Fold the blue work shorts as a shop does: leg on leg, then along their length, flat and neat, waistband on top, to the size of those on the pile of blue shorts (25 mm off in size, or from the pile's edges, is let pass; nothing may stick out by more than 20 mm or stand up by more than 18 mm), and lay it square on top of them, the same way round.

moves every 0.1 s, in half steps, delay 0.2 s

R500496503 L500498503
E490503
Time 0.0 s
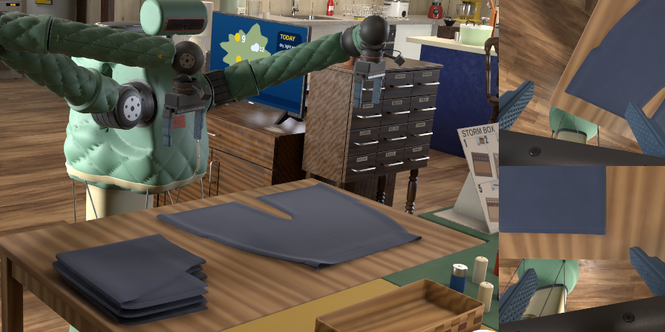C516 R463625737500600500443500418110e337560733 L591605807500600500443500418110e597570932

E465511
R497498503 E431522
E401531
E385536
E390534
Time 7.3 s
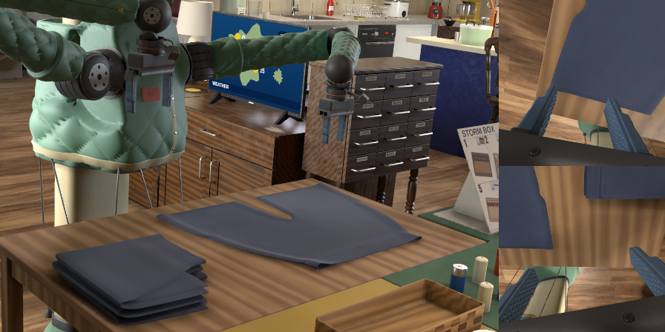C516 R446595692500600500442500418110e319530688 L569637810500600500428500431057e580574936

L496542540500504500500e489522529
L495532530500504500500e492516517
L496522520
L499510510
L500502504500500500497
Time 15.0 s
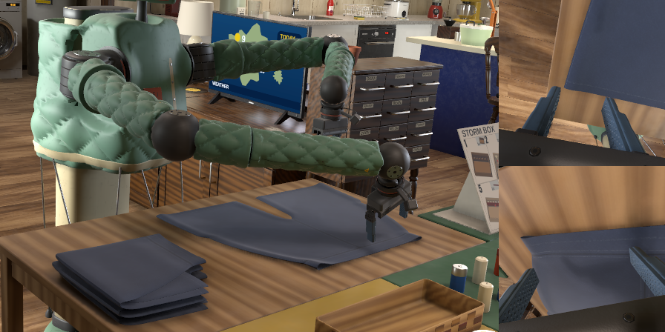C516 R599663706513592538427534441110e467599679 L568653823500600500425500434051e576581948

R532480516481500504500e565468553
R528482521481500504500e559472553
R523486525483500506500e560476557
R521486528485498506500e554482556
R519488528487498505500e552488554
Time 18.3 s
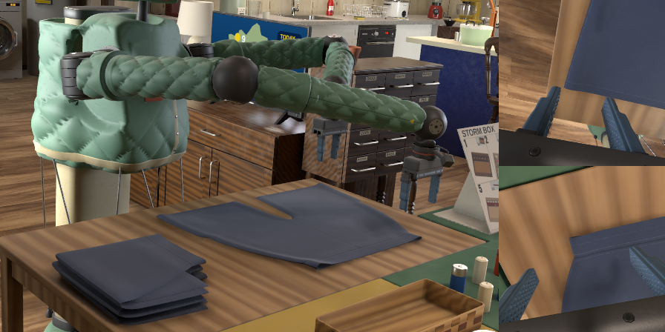C516 R618653722500600500425500434110e493575706 L568653823500600500425500434051e576581948

E601504
E566503
hold
hold
hold
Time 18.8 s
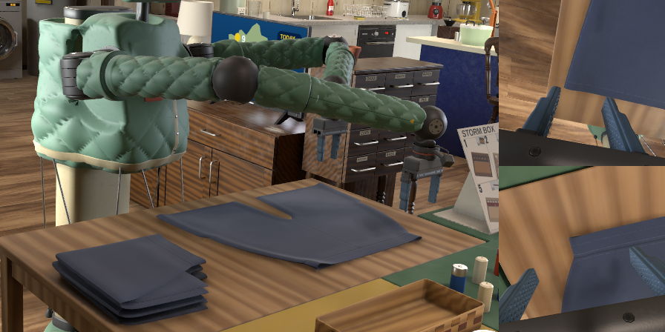C516 R618653722500600500425500434110e493575706 L568653823500600500425500434051e576581948

hold
hold
hold
R496502501500500500485 L497502500
R496508501500500500470 L497508500
R496516501 L496514501
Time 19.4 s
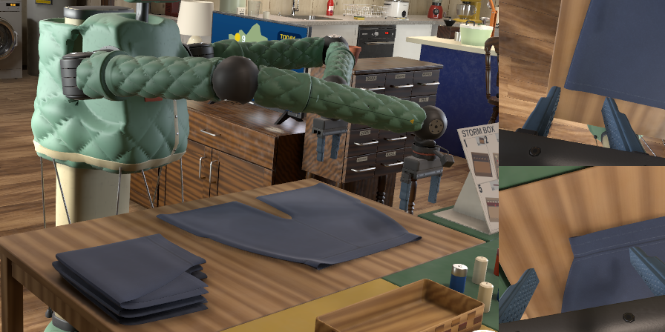C516 R618653722500600500425500434110e493575706 L568653823500600500425500434051e576581948

R496520501500500500460 L497520502
R493526501500500500480 L495528504
R491530502500500500486 L495532504
R491536502e514534514 L495536504
R491538502e515532516 L495538504
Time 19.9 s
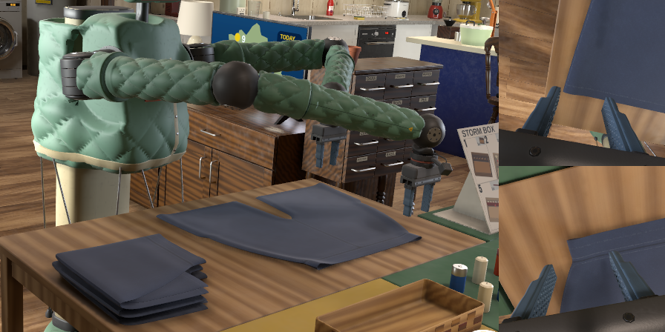C516 R617659722500600500425500434055e493578705 L568659824500600500425500434051e576583948

R492536503 L495538504
R492536503 L494536502
R494528502 L497528502
R493524501 L497522502e505506491
R493516501 L496516501
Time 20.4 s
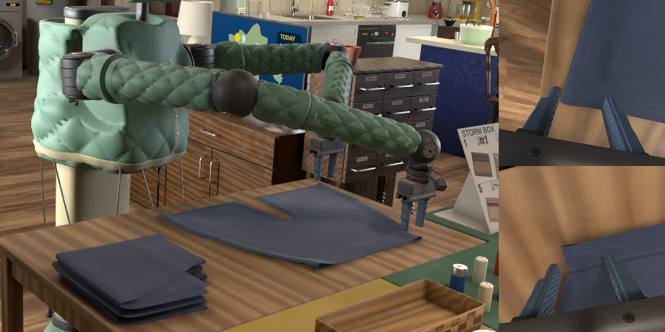C516 R616671723500600500425500434052e493584705 L568670825500600500425500434051e577588947

R494510499 L496512501
R497504500
L499498498
R497496500
hold
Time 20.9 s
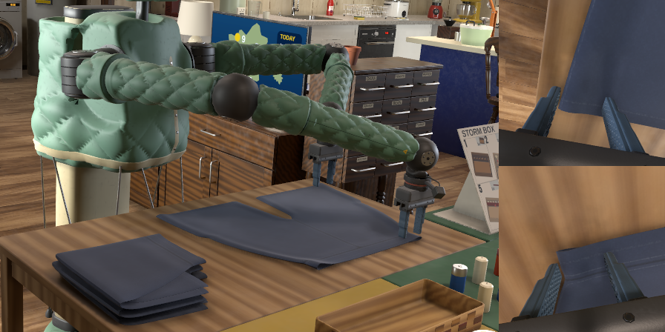C516 R615674723499600500425500434052e493585705 L567673825500600500425500434051e577588947

hold
hold
hold
L496496498
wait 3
R497498500 L497498500
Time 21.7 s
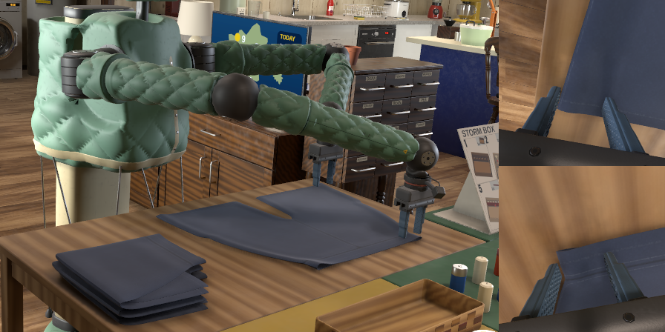C516 R615674723500600500425500434052e493585705 L567673824500600500425500434051e577588947

L497500500
R496500501 L498502501
R496502501 L498502501
R497502500 L498502501
R497502500 L497502500
L499502498
R496500498 L499502498
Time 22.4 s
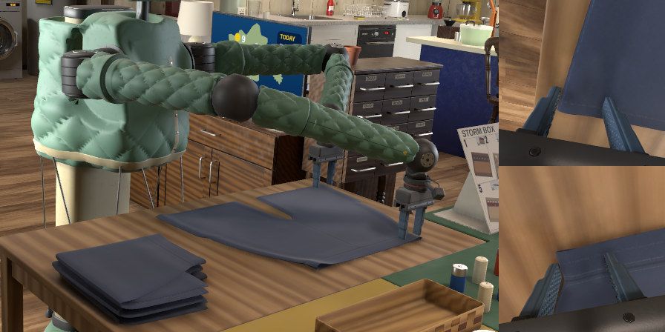C516 R615675723500600500425500434052e493586705 L567675825500600500425500434051e577589947

hold
hold
hold
R497500500 L498498501
L498500501
L497500500
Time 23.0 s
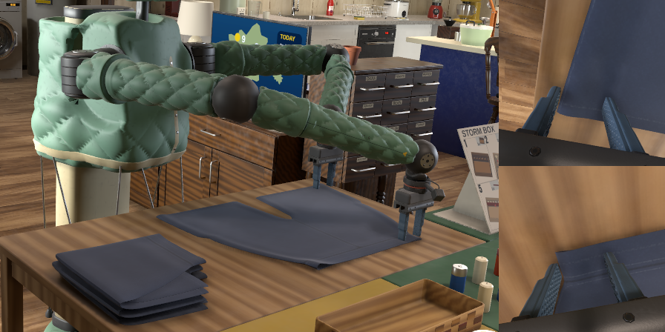C516 R615676723500600500425500434052e493587705 L568675825500600500425500434051e577589947

hold
R497500500
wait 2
R497500500 L497500500
R497502500
L497500500
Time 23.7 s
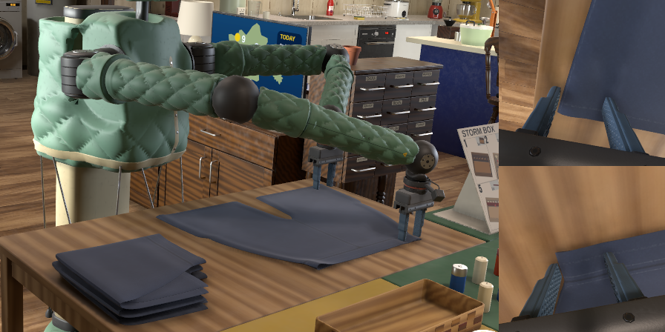C516 R615676723499600500425499434052e493587705 L568676825500600500425500434051e577589947

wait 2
R494502499502500499495 L496498498502500499495
hold
R495502497 L495498497
R495500497499500498495 L496500498500500500495
R493502498 L496500498
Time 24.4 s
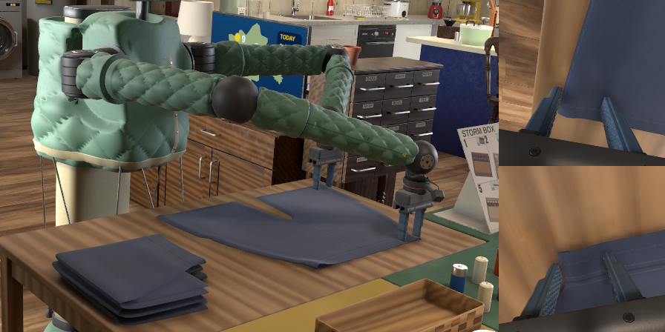C516 R615676723499600500425500434047e493587705 L567676824500600500425500434046e577589946

R493502498502500499495 L494498499500500500495
L493498498
R495502497502500499495 L495500497500500500495
R493500498 L495498497
R493500498500500500495 L496498498502500499495
